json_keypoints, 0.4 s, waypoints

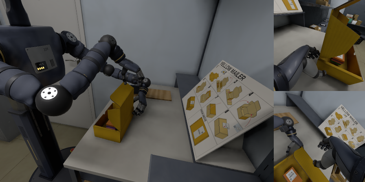R 529 116 287, 1 4 -100, 93 36 3, 51, tips 15 14 124, 21 80 125, 4 80 125, -13 81 122, -28 82 110. L 513 191 56, -54 -45 -71, -64 77 0, 60, tips 15 -9 125, 21 -85 125, 4 -84 126, -12 -85 121, -28 -87 110. Base. Camera 702 -480 564, -21 86 -47, 97 26 4
{"right": {"points": [527.7, 110.7, 407.0, 496.1, 102.7, 286.2, 562.7, 128.3, 288.1], "thumb": [14.9, 13.8, 124.0], "index": [21.1, 80.0, 125.3], "middle": [4.0, 80.3, 125.2], "ring": [-12.7, 80.8, 121.6], "little": [-27.6, 82.3, 109.7]}, "left": {"points": [578.2, 244.7, 141.3, 487.6, 221.4, 56.2, 538.4, 159.7, 56.5], "thumb": [14.7, -9.2, 124.6], "index": [21.0, -84.5, 125.3], "middle": [4.1, -83.7, 125.6], "ring": [-12.4, -84.5, 121.1], "little": [-27.7, -87.1, 109.6]}, "base": [0.0, 0.0, 0.000]}

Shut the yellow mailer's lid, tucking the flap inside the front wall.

{"right": {"points": [529.3, 130.3, 401.8, 500.3, 118.9, 280.5, 566.8, 144.8, 283.2], "thumb": [15.1, 14.2, 124.0], "index": [21.0, 79.6, 125.4], "middle": [4.0, 79.7, 125.2], "ring": [-12.7, 80.4, 121.6], "little": [-27.6, 82.0, 109.6]}, "left": {"points": [577.8, 243.4, 141.9, 487.2, 220.1, 56.8, 538.0, 158.4, 57.1], "thumb": [14.8, -9.8, 124.5], "index": [21.1, -83.8, 125.3], "middle": [4.1, -83.4, 125.6], "ring": [-12.4, -84.2, 121.1]}, "base": [-0.1, 0.0, 0.000]}
